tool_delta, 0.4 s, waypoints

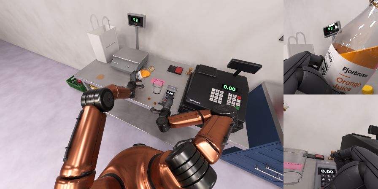R 163 601 443, -13 54 83, 70 -54 46, 81, tips 13 -10 103, 18 89 104, 3 90 105, -11 90 102. L -21 558 641, 50 52 69, 38 59 -72, 63, tips 13 1 106, 17 -74 107, 3 -74 105, -11 -75 102. Camera 678, 0 78 63, 100 0 0

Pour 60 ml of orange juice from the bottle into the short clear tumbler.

R500500499i500500500r500500500 L495507504509485521485t502470500i500511500m501513498r501506500
